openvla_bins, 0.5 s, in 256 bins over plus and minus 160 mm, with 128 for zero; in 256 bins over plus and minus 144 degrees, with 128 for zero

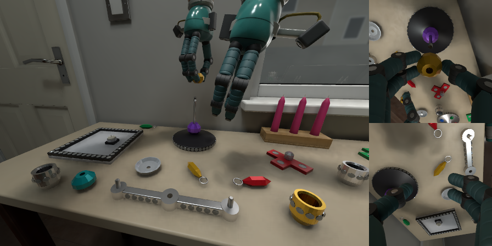R 79 -32 236, -19 89 41, -44 30 -85, 47, tips 0 -33 145, 12 31 146, -12 31 146. L 38 -130 355, 0 94 34, 65 -26 71, 26, tips 0 22 145, 12 -20 146, -12 -21 146. Base. Head 10 20. Camera 202, 0 -94 -34

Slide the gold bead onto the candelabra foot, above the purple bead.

128 128 128 128 128 128 94 128 128 128 128 128 128 128 128 128 124 148 140 128 128 128 22 128 128 128 128 128 128 128 128 128 128 128 128 128 128
